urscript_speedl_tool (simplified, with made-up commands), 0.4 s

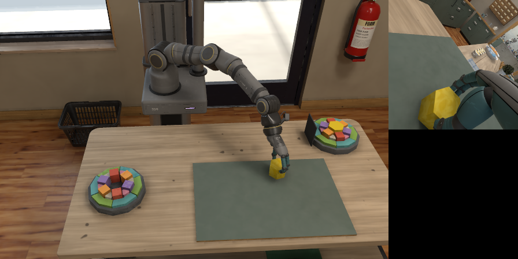R 290 916 866, 0 100 0, 31 0 -95, 50, tips 13 9 104, 20 72 105, 6 72 105. Base. Camera 974, -1 66 76, 100 1 0

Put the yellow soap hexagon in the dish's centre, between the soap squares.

speedl(in_tool([-0.058, -0.009, -0.064, 0.00, 0.00, 0.00]), a=5)
rq_move(145)
set_thumb([0.000, 0.000, 0.000])
set_index([0.000, 0.000, 0.000])
set_middle([0.000, 0.000, 0.000])
set_base([0.000, 0.000, 0.000])
